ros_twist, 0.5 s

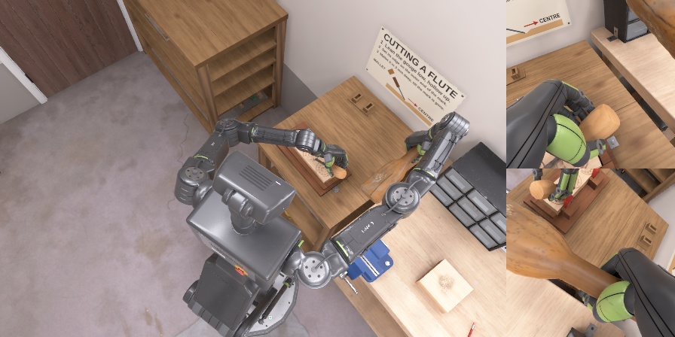R 608 -310 1100, -18 -37 -91, 21 89 -40, 0, tips 15 45 121, 22 48 125, 5 42 121, -12 47 122, -27 47 108. L 471 -100 987, -20 -39 -90, -91 41 3, 32, tips 15 -22 124, 22 -70 126, 4 -68 125, -12 -64 121, -27 -66 109. Base. Camera -173 -203 2278, 33 26 -91, 59 -81 -2

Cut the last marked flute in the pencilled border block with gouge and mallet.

right_twist: {linear: {x: 0.005, y: 0.021, z: -0.016}, angular: {x: 0.01, y: -0.03, z: -0.07}}
right_gripper: {position: 0.000}
right_thumb: {thumb_x: 0.000, thumb_y: 0.000, thumb_z: 0.000}
right_index: {index_x: 0.000, index_y: 0.000, index_z: 0.000}
right_middle: {middle_x: 0.000, middle_y: 0.000, middle_z: 0.000}
right_ring: {ring_x: 0.000, ring_y: 0.000, ring_z: 0.000}
right_little: {little_x: 0.000, little_y: 0.000, little_z: 0.000}
left_twist: {linear: {x: 0.001, y: -0.001, z: -0.006}, angular: {x: 0.00, y: 0.00, z: 0.00}}
left_gripper: {position: 0.017}
left_thumb: {thumb_x: 0.000, thumb_y: 0.000, thumb_z: 0.000}
left_index: {index_x: 0.000, index_y: 0.000, index_z: 0.000}
left_middle: {middle_x: 0.000, middle_y: 0.000, middle_z: 0.000}
left_ring: {ring_x: 0.000, ring_y: 0.000, ring_z: 0.000}
left_little: {little_x: 0.000, little_y: 0.000, little_z: 0.000}
cmd_vel: {linear: {x: 0.000, y: 0.000}, angular: {z: 0.000}}
